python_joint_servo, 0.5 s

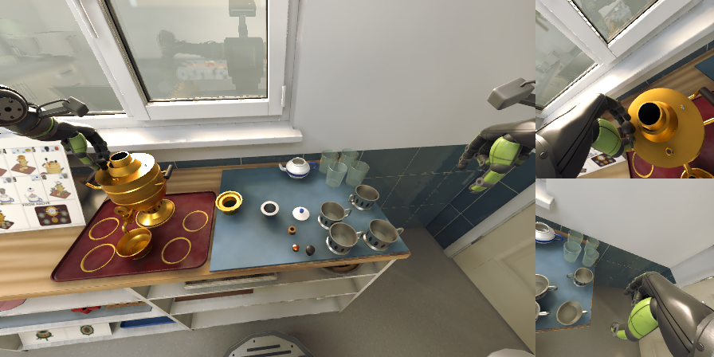R joints 125 93 -84 124 79 -105 52, 340 -441 303, -1 -1 -100, 88 -48 0, 38, tips 15 10 124, 15 84 125, 6 43 74, -10 40 66, -22 39 60. L joints 111 67 -97 89 79 -71 32, 549 410 244, -2 0 -100, -99 -15 2, 27, tips 15 -26 124, 24 -68 125, 6 -68 126, -9 -40 60, -22 -40 54. Torso joints 329. Base. Head -6 42. Camera 103 -8 544, 74 -7 -67, -10 -100 0
right.servo_j([2.174, 1.618, -1.474, 2.165, 1.373, -1.826, 0.913])
right.gripper.move(0.038)
right.move_thumb(0.015, 0.010, 0.124)
right.move_index(0.015, 0.084, 0.125)
right.move_middle(0.006, 0.043, 0.074)
right.move_ring(-0.010, 0.040, 0.066)
right.move_little(-0.022, 0.039, 0.060)
left.servo_j([1.941, 1.162, -1.701, 1.556, 1.384, -1.244, 0.566])
left.gripper.move(0.027)
left.move_thumb(0.015, -0.026, 0.124)
left.move_index(0.024, -0.068, 0.125)
left.move_middle(0.006, -0.068, 0.126)
left.move_ring(-0.009, -0.040, 0.060)
left.move_little(-0.022, -0.040, 0.054)
torso.move(0.329)
base.move(0.000, 0.000, 0.000)
head.move(-0.099, 0.735)

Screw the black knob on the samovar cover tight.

right.servo_j([2.173, 1.619, -1.474, 2.167, 1.373, -1.825, 0.915])
right.move_thumb(0.015, 0.011, 0.124)
right.move_index(0.015, 0.083, 0.125)
right.move_middle(0.006, 0.043, 0.075)
right.move_little(-0.021, 0.039, 0.060)
left.servo_j([1.966, 0.980, -1.773, 1.548, 1.147, -1.624, 1.408])
left.gripper.move(0.028)
left.move_thumb(0.015, -0.025, 0.124)
left.move_middle(0.006, -0.068, 0.125)
left.move_ring(-0.009, -0.040, 0.064)
left.move_little(-0.021, -0.040, 0.059)
torso.move(0.330)
